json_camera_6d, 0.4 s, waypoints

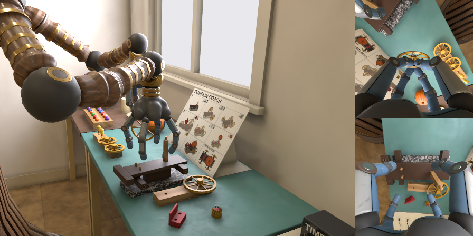R -93 99 1025, -4 96 28, 98 9 -19, 126, tips 0 -73 179, 73 0 179, 0 73 179, -73 0 179. L -144 -19 1231, 5 98 19, -84 14 -53, 9, tips 0 15 178, 13 2 177, -2 -14 177, -14 -2 177. Base. Camera 546, 3 -96 -29
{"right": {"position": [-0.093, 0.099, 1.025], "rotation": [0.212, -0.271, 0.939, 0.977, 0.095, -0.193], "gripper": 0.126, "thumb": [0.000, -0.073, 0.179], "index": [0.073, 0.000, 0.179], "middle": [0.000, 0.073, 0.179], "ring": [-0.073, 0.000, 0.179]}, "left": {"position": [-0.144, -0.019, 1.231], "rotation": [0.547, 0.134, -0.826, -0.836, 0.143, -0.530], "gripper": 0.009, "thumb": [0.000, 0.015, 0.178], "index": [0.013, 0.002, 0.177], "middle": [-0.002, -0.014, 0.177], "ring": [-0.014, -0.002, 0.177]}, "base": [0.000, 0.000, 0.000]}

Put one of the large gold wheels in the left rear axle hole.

{"right": {"position": [-0.094, 0.125, 1.041], "rotation": [0.210, -0.279, 0.937, 0.977, 0.091, -0.192], "gripper": 0.127, "thumb": [0.000, -0.073, 0.179], "index": [0.074, 0.000, 0.179], "middle": [0.000, 0.073, 0.179], "ring": [-0.074, 0.000, 0.179]}, "left": {"position": [-0.207, -0.028, 1.305], "rotation": [0.924, 0.071, -0.376, -0.382, 0.210, -0.900], "gripper": 0.000, "thumb": [-0.001, 0.001, 0.169], "index": [-0.005, -0.008, 0.166], "middle": [0.005, 0.005, 0.166], "ring": [0.005, 0.009, 0.165]}, "base": [0.000, 0.000, 0.000]}
